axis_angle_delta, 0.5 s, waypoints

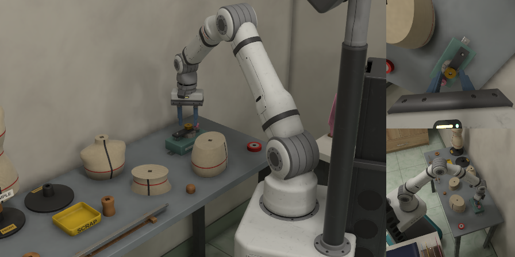R 496 -382 93, 0 1 -100, 98 22 0, 42. Base. Camera -137 1316 984, 30 -84 -45, -94 -33 -2

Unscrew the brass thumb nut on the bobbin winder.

position: 0.0 0.1 -0.2; rotation: 0.00 0.00 -1.00 11.4
base: 0.0 0.0 0.0
